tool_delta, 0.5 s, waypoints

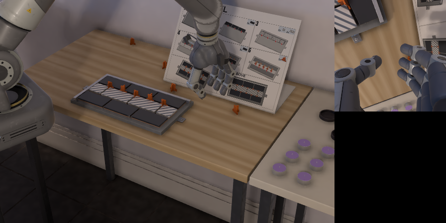R 114 804 1319, 7 99 12, 81 -13 58, 35, tips 0 -30 176, 30 28 178, 0 28 178, -30 28 178. Base. Camera 906, -1 56 83, 100 2 0

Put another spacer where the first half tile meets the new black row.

R456573556489500522499t500500500i500500500m500499500r500501500 B500500500
